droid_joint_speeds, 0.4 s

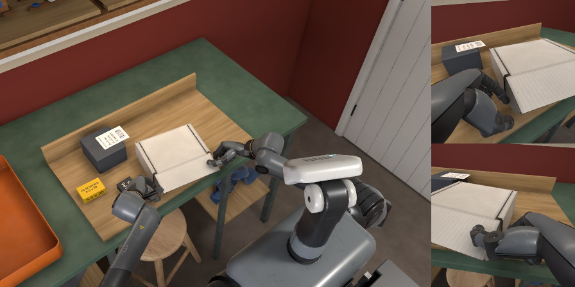R joints -5 43 -14 124 36 -54 53, 525 -210 42, 8 53 -85, 99 -16 0, 0, tips 77 44 98, 24 57 123, 6 44 75, -13 40 67. L joints 31 49 -52 113 39 -45 67, 558 30 49, -9 -52 -85, -99 17 0, 10, tips 17 -28 124, 25 -66 125, 6 -43 75, -13 -40 67. Torso joints 673. Base. Camera -96 396 1167, 48 -45 -76, -63 -77 6

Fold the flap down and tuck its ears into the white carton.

[0.00, -0.01, -0.01, -0.02, -0.01, 0.02, -0.01, 0.99, 0.000, 0.000, 0.000, 0.000, 0.000, 0.000, 0.000, 0.000, 0.000, 0.000, 0.000, 0.000, 0.00, 0.00, 0.00, 0.00, 0.00, 0.00, 0.00, 0.90, 0.000, 0.000, 0.000, 0.000, 0.002, -0.002, 0.000, 0.000, 0.000, 0.000, 0.000, 0.000, 0.000, 0.000, 0.000, 0.000]
